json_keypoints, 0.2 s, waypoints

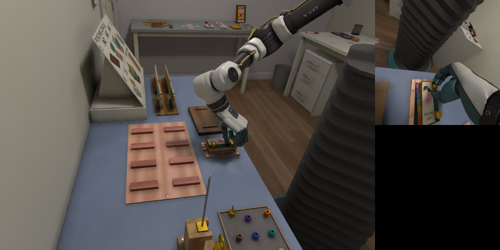R 267 -384 813, 0 0 -100, -26 97 0, 17, tips 14 31 125, 24 63 125, 6 63 125, -10 40 66, -21 39 59. Base. Camera 892 -176 1310, -70 -44 -57, -56 82 5
{"arm": {"points": [267.0, -384.3, 933.4, 271.7, -402.2, 813.4, 262.0, -366.3, 813.4], "thumb": [14.4, 30.8, 124.6], "index": [23.8, 63.1, 125.3], "middle": [6.0, 62.8, 125.0], "ring": [-10.0, 40.3, 65.9], "little": [-21.0, 39.3, 59.4]}, "base": [0.0, 0.0, 0.000]}

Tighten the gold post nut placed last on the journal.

{"arm": {"points": [266.9, -384.2, 933.3, 271.1, -401.3, 813.3, 262.1, -367.4, 813.3], "thumb": [15.4, 32.7, 124.6], "index": [23.8, 62.1, 125.3], "middle": [6.0, 61.8, 125.0], "little": [-20.7, 39.2, 59.4]}}
